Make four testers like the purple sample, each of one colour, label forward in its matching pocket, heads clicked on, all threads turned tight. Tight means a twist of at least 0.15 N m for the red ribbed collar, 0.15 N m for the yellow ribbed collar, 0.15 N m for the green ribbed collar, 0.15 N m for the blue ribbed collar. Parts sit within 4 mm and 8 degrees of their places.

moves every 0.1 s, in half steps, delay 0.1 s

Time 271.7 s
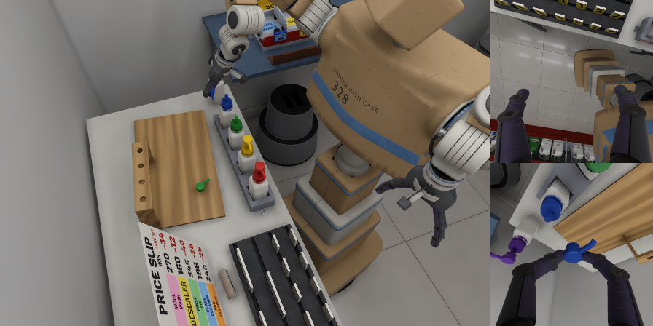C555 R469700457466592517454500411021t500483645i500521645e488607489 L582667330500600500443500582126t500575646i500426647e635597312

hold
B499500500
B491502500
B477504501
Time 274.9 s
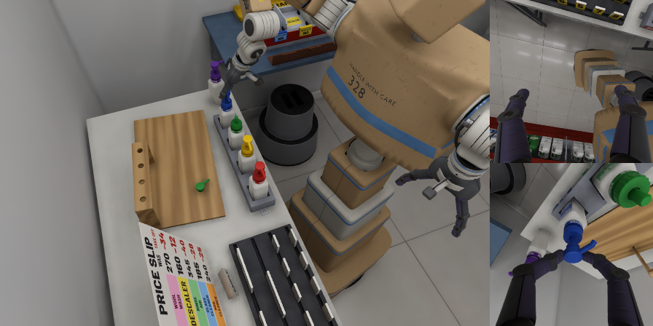C555 R481708463467593518454501411021t500483645i500521645e496611492 L595667335500600500442500582126t500575646i500426647e647597318

R504522502
R503530503
R501530503
R503526503t500536477i500449465
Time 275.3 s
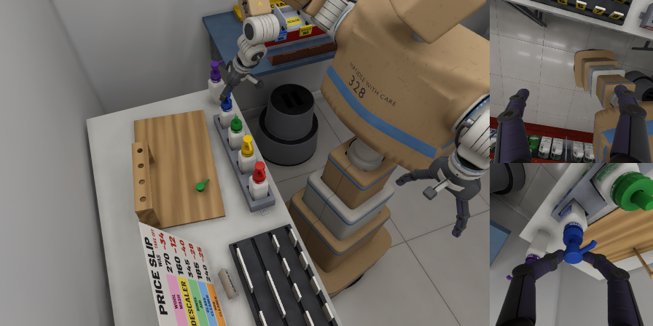C555 R481711463466592518454500411021t500483645i500521645e495613490 L595667335500600500442500582126t500575646i500426647e647597318

R502520505t500529484i500458477
R500510504t500510496i500484495
R500502504t500499500i500500501
R500494504t500497500i500502500
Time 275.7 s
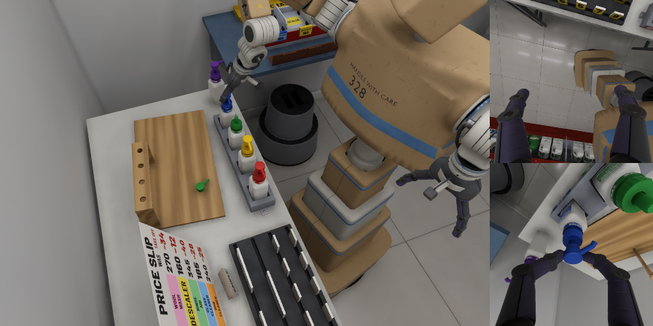C555 R481711462466592518454500411023t500482645i500522645e495614490 L595667335500600500442500582126t500575646i500426647e647597318

R502488505t500496500i500504500
Rt500490501i500508501
R504492502t500489501i500509501
Rt500493501i500504501
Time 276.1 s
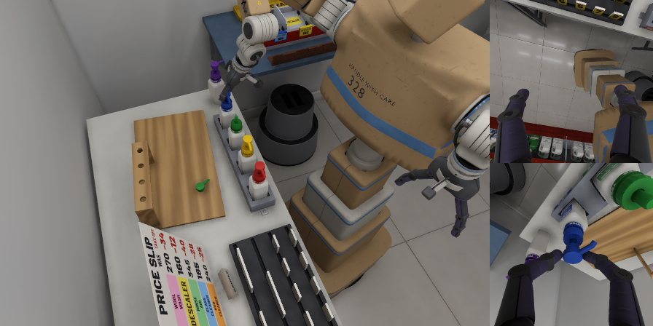C555 R481710463467593518454501411036t500475645i500527646e495613491 L594667335500600500442500582126t500575646i500426647e647597318

hold
R502498501
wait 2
R500500500
hold
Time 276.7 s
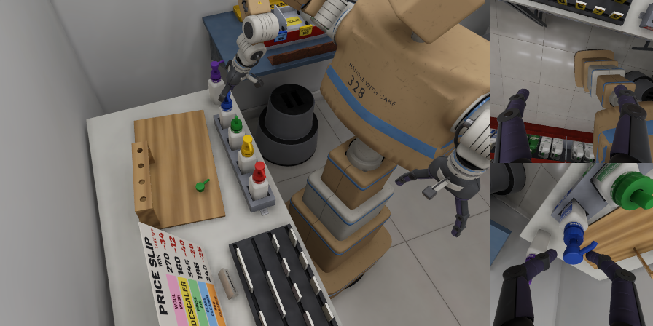C555 R481709463467593518454501411043t500470646i500530646e495613491 L594667335500600500442500582126t500575646i500426647e647597318

hold
hold
R507484499
R513468495500498500500e516474498
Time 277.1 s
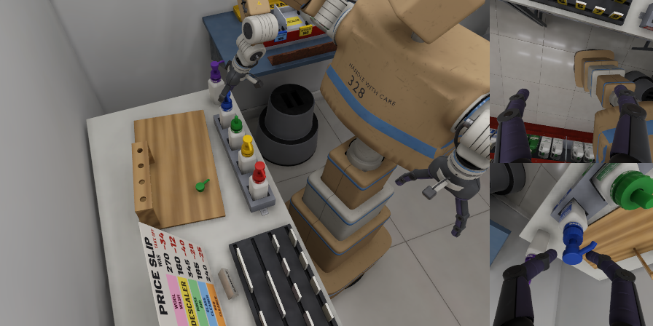C555 R481709463467593518454500411043t500470646i500530646e496612491 L594667335500600500442500582126t500575646i500426647e647597318

R513450480501490498500
R508444462501478492500t500498500i500502500
R491458435502456486500
R473480412502434481500
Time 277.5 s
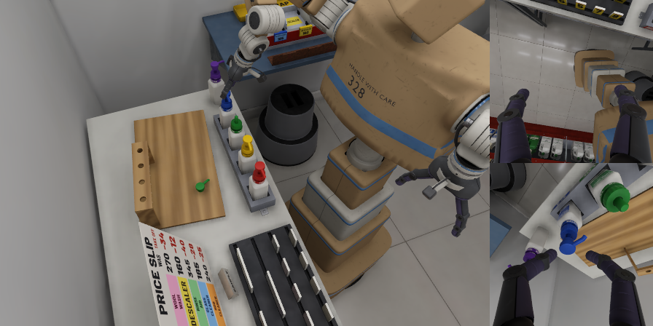C555 R482700456468594514465502406044t500469646i500530646e499606491 L595667335500600500442500582126t500575646i500426647e647597318

R458500399501418478500e487514468
R455514398499412482500e478530465
R455532402495408487500e463560469
R459552408491406490500e462570471
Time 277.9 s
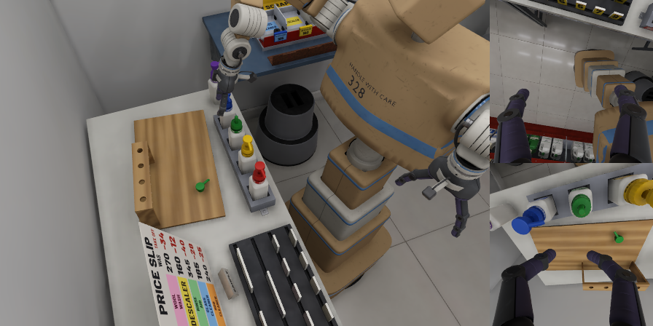C555 R474701434479598499525504403047t500468646i500532646e495613483 L594667335500600500442500582126t500575646i500426647e647597318

R462570416489406495500e464578472
R465578424487410501500e471576470
R467586429483412504500e477578468
R470590433482414505500e482580466
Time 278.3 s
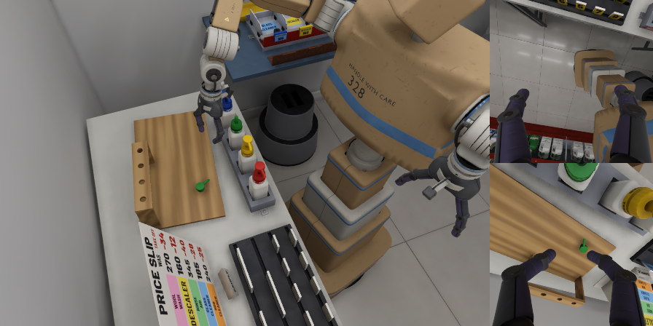C555 R466716415490598481580496441047t500468646i500532646e489628476 L594667335500600500442500582126t500575646i500426647e648597318

R472586438481418509500e488580462
R474578443479426513500e494580463
R481560457484446513500e499564467
R490538474490466509500e503544473
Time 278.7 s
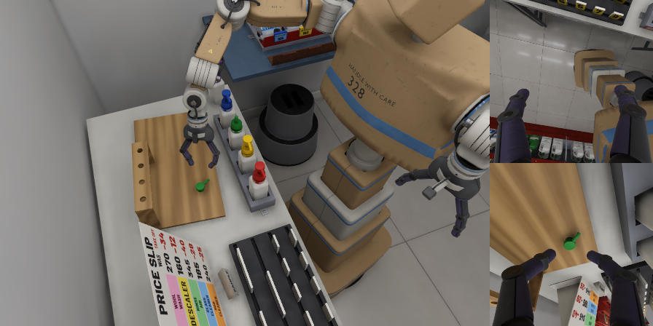C555 R460735401501594465600498497047t500468646i500532646e487643468 L594667335500600500442500582126t500575646i500426647e648597318

R498516490494484504500
R501504498
hold
hold
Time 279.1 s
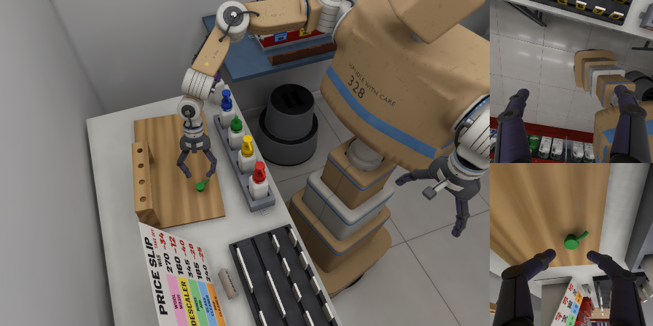C555 R459737399502593463600500505047t500468646i500532646e487646467 L595667335500600500442500582126t500575646i500426647e648597318

R503508499
R502520494t500504500i500496500
R503536488499502502500
R503544482t500505500i500496500
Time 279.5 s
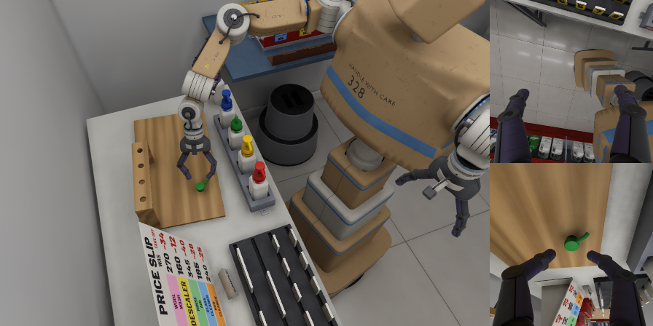C555 R459740398502593463600500504044t500470646i500530646e488649465 L594667335500600500442500582126t500575646i500426647e648597318

R506540485t500504500i500496500
R504526491t500504500i500496500
Rt500504500i500496500
R502500501t500504500i500496500
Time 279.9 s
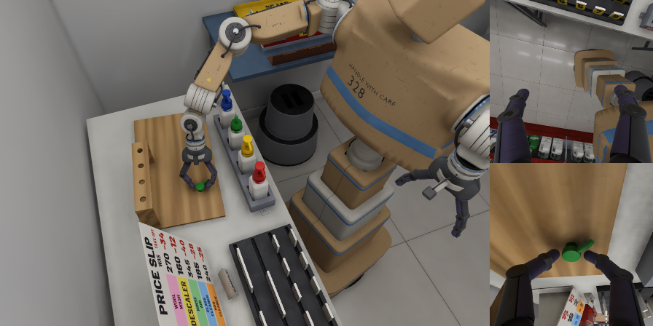C555 R459748395501593462600500504034t500475646i500526646e489655461 L594667335500600500442500582126t500575646i500426647e648597318

Rt500504500i500496500
Rt500504500i500496500
Rt500504500i500496500
Rt500503499i500494499
Rt500511496i500482494
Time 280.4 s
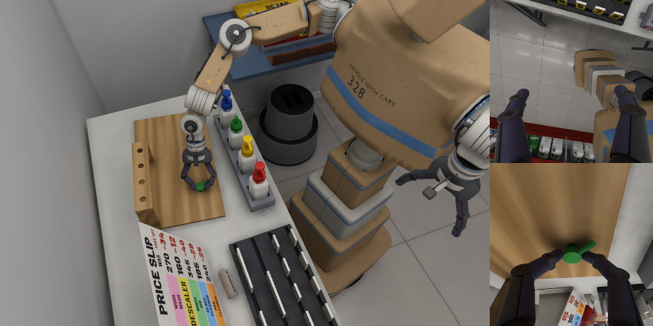C555 R459748395501593462600500504026t500480646i500522647e489655461 L594667335500600500442500582126t500575646i500426647e648597318

Rt500519492i500472487
Rt500520491i500470486
Rt500522491i500469486
Ri500470486
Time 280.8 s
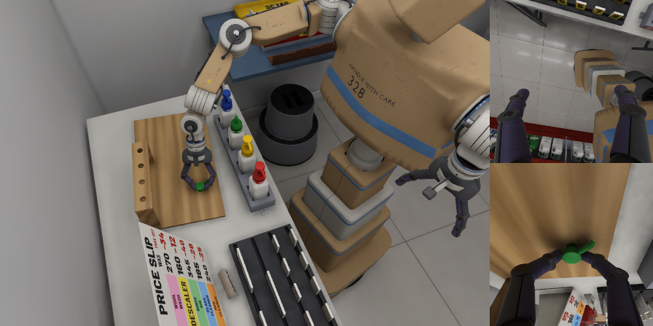C555 R459748395501593462600500504023t500481645i500520646e489655461 L594667335500600500442500582126t500575646i500426647e648597318

R503496503
Rt500521491
hold
hold
R503480503t500530484i500457474
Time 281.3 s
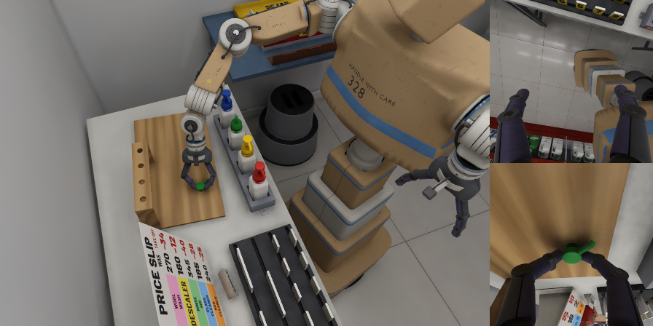C555 R459748395501593462600500504023t500481645i500520646e489655461 L594667335500600500442500582126t500575646i500426647e648597318

R505460504501504498500t500537477i500450464
R513434516506518492500i500449463
R521414531509534484500
R535404545514554478500
